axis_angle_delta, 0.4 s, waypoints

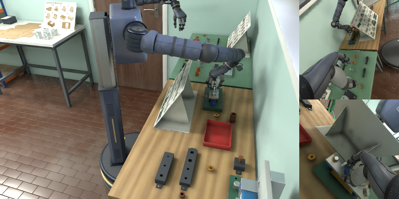R 509 -163 910, -3 2 -100, -99 11 3, 27, tips 15 25 124, 24 67 126, 6 67 125, -10 41 65, -22 40 58. L 417 399 1094, 0 0 -100, -33 94 0, 57, tips 15 -11 124, 24 -82 125, 6 -83 126, -10 -40 66, -21 -40 59. Base. Camera -6 -1329 1672, 9 82 -56, 99 -13 -4

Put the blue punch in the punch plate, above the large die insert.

right position: -0.2 -1.2 2.8; rotation: 0.87 0.50 -0.02 0.4; gripper: 3.6; thumb: 0.0 -0.5 0.0; index: 0.0 0.5 0.0; middle: 0.0 0.6 0.0; ring: 0.0 0.0 0.1; little: 0.0 -0.1 0.1
left position: 0.0 0.0 0.0; gripper: 5.7; thumb: 0.0 0.0 0.0; index: 0.0 0.0 0.0; middle: 0.0 0.0 0.0; ring: 0.0 0.0 0.0; little: 0.0 0.0 0.0
base: 0.0 0.0 0.0
